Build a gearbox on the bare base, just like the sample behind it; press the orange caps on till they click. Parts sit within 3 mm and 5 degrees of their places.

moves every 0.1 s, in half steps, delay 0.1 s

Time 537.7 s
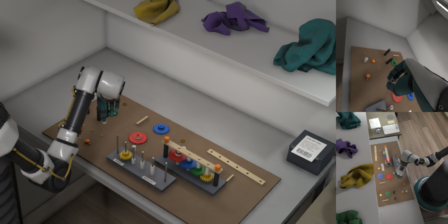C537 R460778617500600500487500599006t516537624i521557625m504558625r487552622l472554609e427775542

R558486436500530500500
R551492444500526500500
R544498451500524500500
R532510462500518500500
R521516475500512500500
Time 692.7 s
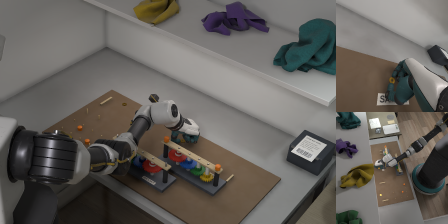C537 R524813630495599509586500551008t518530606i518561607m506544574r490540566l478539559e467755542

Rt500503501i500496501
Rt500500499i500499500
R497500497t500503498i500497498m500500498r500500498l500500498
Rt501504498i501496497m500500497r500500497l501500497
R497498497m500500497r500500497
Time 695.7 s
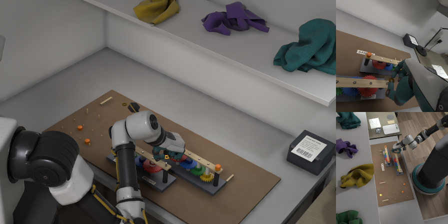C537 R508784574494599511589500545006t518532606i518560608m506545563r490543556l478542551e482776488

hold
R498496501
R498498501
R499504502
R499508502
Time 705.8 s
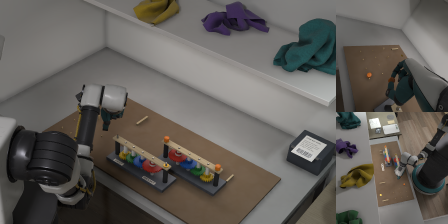C537 R461787617489599501506500600004t518533606i519559608m507545563r490542556l478541551e444776525

R560466445499536498500
R560470445498536499500
R560472445498536501500
R562474445500538500500
R560480443500538500500
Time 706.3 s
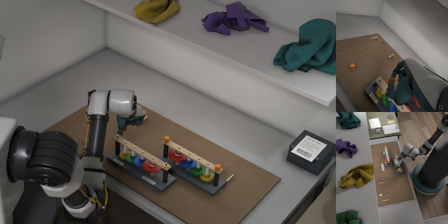C537 R477780603490599505538500592004t518533606i519559608m507545563r490542556l478541551e456779515

R560482443499536498500
R558486446498536499500
R558490446498536501500
R556498446500536500500
R556502446500534500500
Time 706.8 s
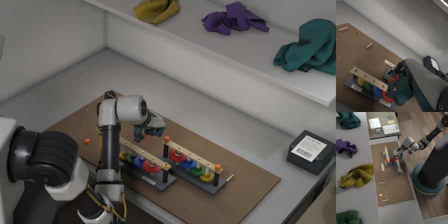C537 R494777588492599508567500574004t518533606i519559608m507545563r490542556l478541551e471778503

R550508452500532500500
R543514460499528498500
R535518466499522498500
R530520472498518501500
R520514480498512501500
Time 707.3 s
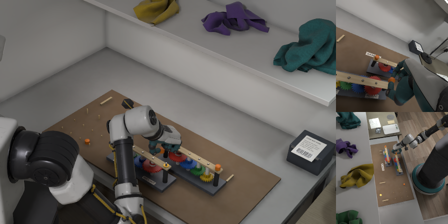C537 R506781577494599509584500554004t518533606i519559608m507545563r490542556l478541551e484775489

hold
R499498498499502498500
hold
hold
R498500499
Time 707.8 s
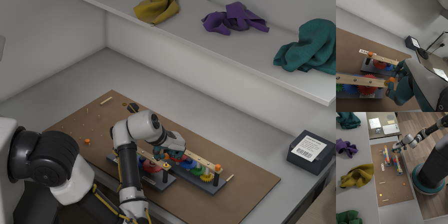C537 R508783575495599509586500551004t518533606i519559608m507545563r490542556l478541551e485774488

R498504499
R498508499
R496508499
R496508499
R498510501
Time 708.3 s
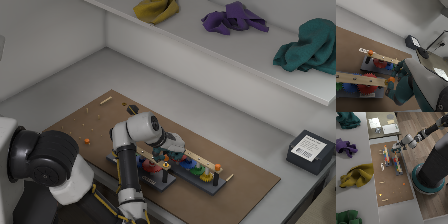C537 R508785575495599509586500551004t518533606i519559608m507545563r490542556l478541551e483775487

R498510501502500499500
R498508499
R498508499
R498508501
R498506501
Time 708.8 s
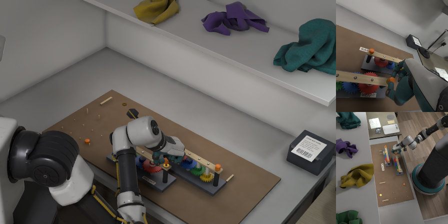C537 R508788575495599510586500551004t518533606i519559608m507545563r490542556l478541551e482776485

R498504499
R498506499
hold
hold
hold
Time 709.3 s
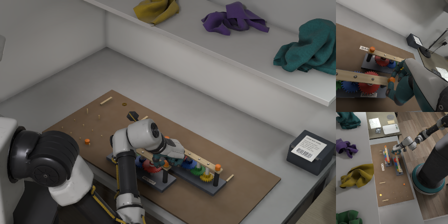C537 R508790575495599510586500551004t518533606i519559608m507545563r490542556l478541551e482776484

Rt500509496i502487494r500501500
R496500501t500513494i503484491
R496502501i503484490
R498502499t501514493
R498506499
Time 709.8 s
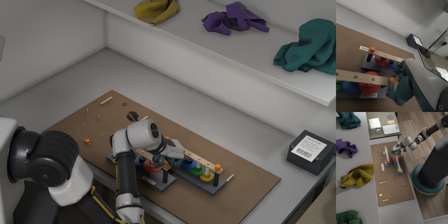C537 R508790575495599510586499551004t518533606i518559608m507545563r490543556l478541551e481776484

R498508499
R498508499
R498510499
hold
hold
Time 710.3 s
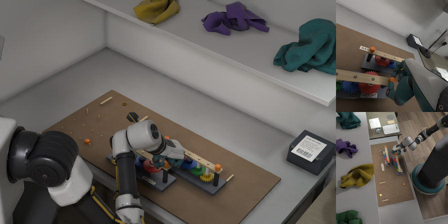C537 R508791575495599510586499551004t518533606i518559608m507545563r490543556l478541551e481776484

R498502499
R498496501
R498494501
R498492501
hold
hold
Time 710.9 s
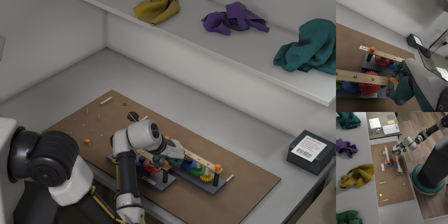C537 R508790575495599510586500551004t518533607i518559608m507545563r490543556l478541551e481776485

hold
Rt500507496i502491495
Rt500500499i500499500
Rt500498500i500502500
Rt500496500i499504499
Rt500492501i499509499m500499503r500499502l500499501
Rt499491501m500499506r500498504l501497503
Rt499497499m500500506r500499503l501498505
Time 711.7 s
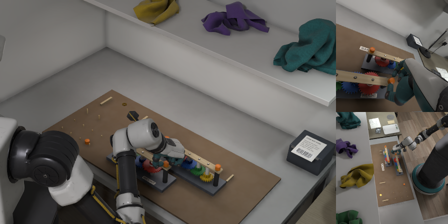C537 R508790575495599510586499551017t517524608i517568608m507544566r490542558l478540552e482776485

Rt500501499i500501500m500500506r500499506
Rm500500506l500500502
Rr500499505l500500502
R498488507r500500502
R497474519500498500500r500500502l500500502
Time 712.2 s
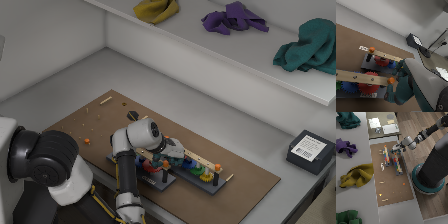C537 R509789576495599510586500551016t517525607i517569608m507544574r490540565l479539557e481776486

R497466536500494500500
R497472546500492500500l500500502
R498482548500492500500
R498488542500492500500
R499492529500494500500
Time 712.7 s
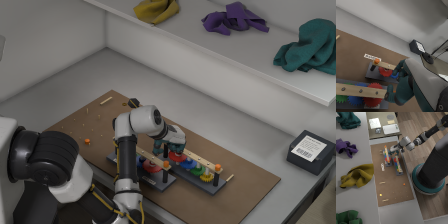C537 R509784587494599509583500556016t517525607i517569608m507544574r490540566l478539559e478776500

hold
R498496501
hold
hold
B502502500
B507509499
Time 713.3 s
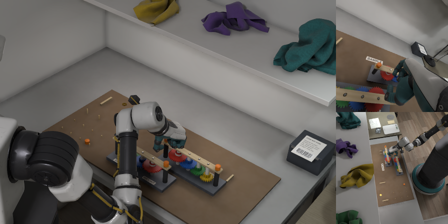C537 R509784588494599509582500557016t517525607i517569608m507544574r490540566l478539559e477776502

B514519497
R491496504 B522530495
B528538494
B533544494
B536549493
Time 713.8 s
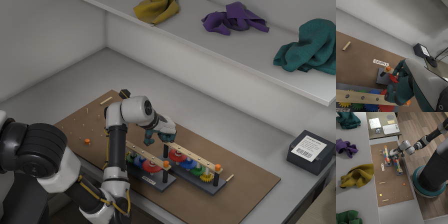C537 R497783599494599509583500556016t517525607i517569608m507544574r490540566l478539560e462776515

B537550493
B537550493
B536548493
B534545493
B528538495
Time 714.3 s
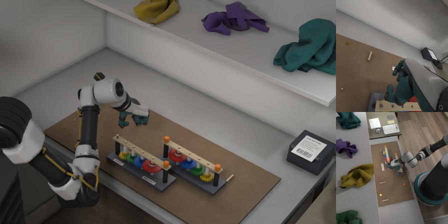C537 R476784620494599509584500554016t517525607i517569608m507544574r490540566l478539560e440776536

B522530496
B516521497
B508511498
hold
hold
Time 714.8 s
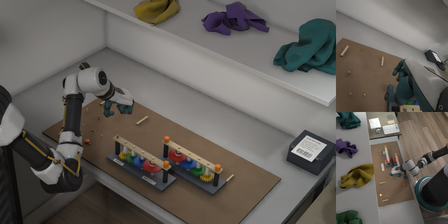C537 R467784630494599509585500553016t517525607i517569608m507544574r490540566l478539560e432776544

hold
hold
hold
hold
hold
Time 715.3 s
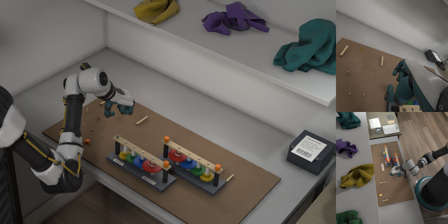C537 R468784630494599509585500553016t517525607i517569608m507544574r490540566l478539560e432776544

hold
R498506521500496500500
R499514549500492500500
R501520569500488500500
R503524577501486497500
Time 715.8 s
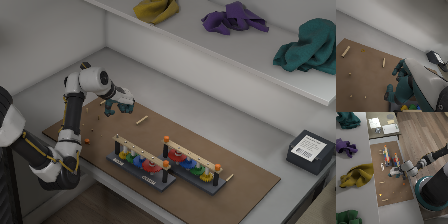C537 R468786636493599509583501556016t517525607i517569608m507544574r490540566l478539560e428776552

R503528583502484499500
R503528587502484499500
R503528589502484499500
R503528587502484499500
R501526584501484497500
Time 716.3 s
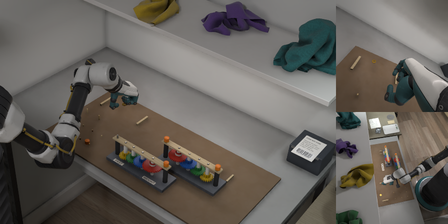C537 R470795659492599508574501568016t517525607i517569608m507544574r490540566l478539560e423769571

R501524577501486497500
R502520566502488499500
R501518556502490499500
R501514548502492499500
R501510537502494499500
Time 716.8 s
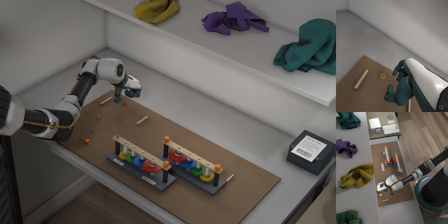C537 R471801678491599507565501576016t517525607i517569608m507544574r490540566l478539560e421756586

R500502521502496499500
hold
hold
hold
R495512497
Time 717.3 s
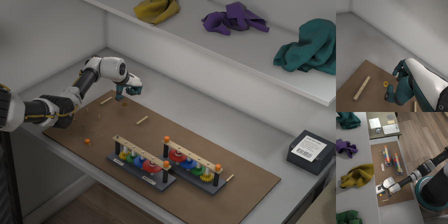C537 R471803682491599507563500577016t517525607i517569608m507544574r490540566l478539560e421753589

R492528496
R492536496
R497532497
R497524497
R497516497
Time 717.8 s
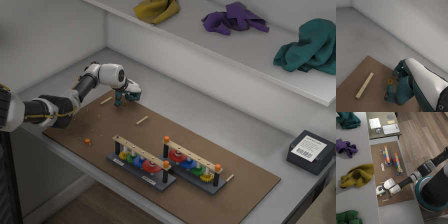C537 R470811682491599507563500577016t517525607i517569608m507544574r490540566l478539560e420752590

hold
hold
Rt500505500i500495500
R499500496499500498500
Ri500495500
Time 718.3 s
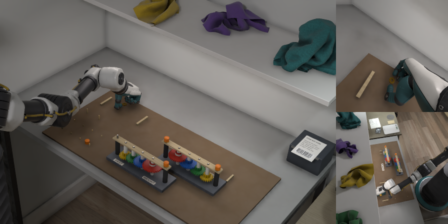C537 R470812682491599507563500577013t517527606i517566608m507544574r490540566l478539560e420752590

Ri501495500
Rt500502500i501495500
Rt500502500i501495500
R497498499t500503500i500495500
Ri500498500
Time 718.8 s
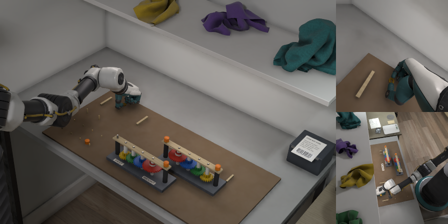C537 R470812682492599507563500577006t517531606i519559608m507544574r490540566l478539560e420752590

Rt500502499i500498499r500500499
Rt501504498i501496498m500500497r500500497l501501498
Ri501495497l501501497
Rt500503498m500500497r500500497
Ri501495497m500500497r500500497l501500498
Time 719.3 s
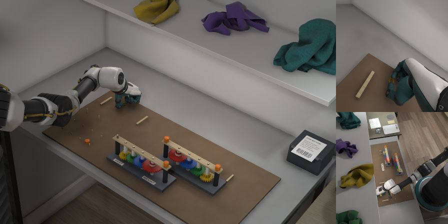C537 R470812682492599507563500577005t518532607i518559608m507544571r490540564l479540557e420752590

Rm500500497r500500497l500500498
hold
R497494499m500500497r500500497l500500498
R498484494
R499474490501502502500m500500497r500501497l500501498
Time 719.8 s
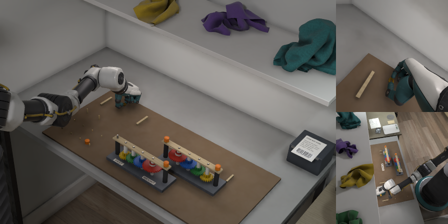C537 R470812682492599507563500577005t518532607i518560608m507544566r490540559l479540554e420752589

R498470475501506502500
R497466459500510500500t499501498i501496498m500501498l500501498
R497466438500514500500t499500499m500501500r499501500l500501500
R496464428500518500500t499501499
R496464415500522500500t499502499
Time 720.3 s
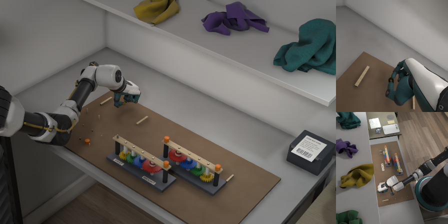C537 R470804670492599508571500570006t518531606i519559608m507545565r490542558l478541552e420765577

R498464408500524500500i500496498
R498464402498524501500t499503498i500495498m500500499r500501499l500500499
R496464403498524501500
R496466403498524501500m500500498
R499468404498524501500i501495497r500501499
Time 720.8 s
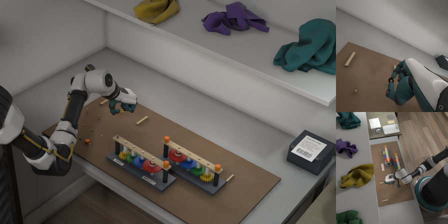C537 R469795645494599510585499553005t517532607i518560608m507545564r490543557l478542552e423776556

R498466402498524501500
R498468402498524501500
R498470408498524501500
R498472415498524501500
R497474425500520500500
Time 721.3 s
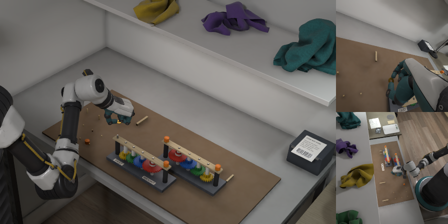C537 R469788620497599511594500533005t517532607i518560608m507545563r490543556l478542552e430778537

R498478434500516500500
R500482446498514501500
R499486458498512501500
R497490478t500502498l501500499
Rt500500499i501497498m500500501r500499501l501500500
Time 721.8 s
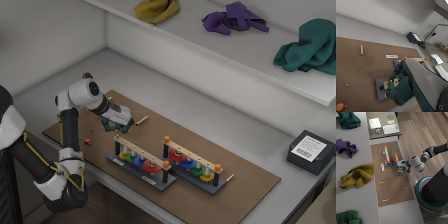C537 R469784607498599511598500522005t517532607i518560608m507545563r490543556l478542551e438774525

R498496501m500499503r500499502l501499502
Rm500499504r500499503
Rl500499502
R497498499
R497502499
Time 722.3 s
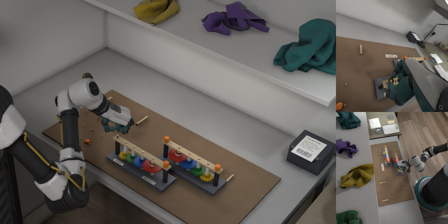C537 R469784607498599511598500522005t517531606i519559608m507544567r490542559l478540554e439774525

R497506499
R497508499
R497510499
R497510499
R498510501
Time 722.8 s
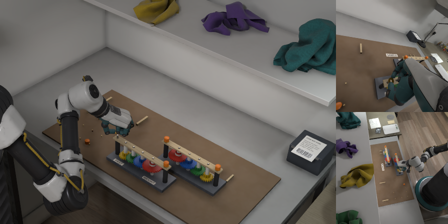C537 R469787606498599511598500522006t517531606i519559608m507544567r490542559l478540554e437775524

R498508501
R498508501
R497508499
R497508499
R498508501
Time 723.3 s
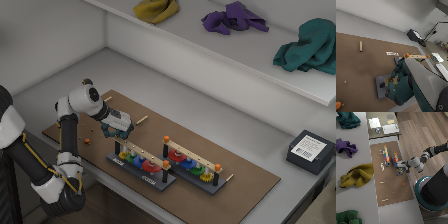C537 R469790606498599511598500522005t518531606i519559607m507544567r490542559l478540554e436776523

R496506501
R496504499
R497502499
R498502501
hold
